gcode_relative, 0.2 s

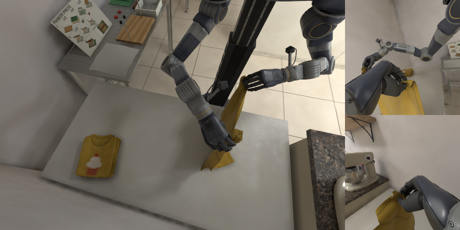R 617 -45 394, 1 67 -74, 92 29 27, 0, tips 16 42 122, 21 57 125, 4 57 125, -12 54 122, -27 55 109. L 299 6 353, 0 -68 -73, -53 62 -58, 0, tips 14 -42 123, 22 -56 125, 4 -56 125, -12 -52 121, -28 -54 109. Base. Camera 825 -191 943, -42 -13 -90, -25 97 -3

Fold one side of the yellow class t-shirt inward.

T1 G91 G1 X-9.4 Y-14.4 Z-15.3 A-1.7 B-0.2 C0.5 S0.0
T2 G91 G1 X-9.6 Y-20.5 Z-22.7 A2.8 B0.1 C0.0 S0.0
